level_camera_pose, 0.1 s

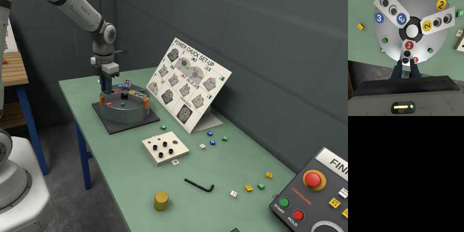R -214 475 808, 0 100 0, 77 0 -64, 21. Base. Camera 1474, 7 58 81, 99 -12 0
R447619452500600500577500436021 B500500500

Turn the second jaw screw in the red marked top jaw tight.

R447619452500600500592500460021
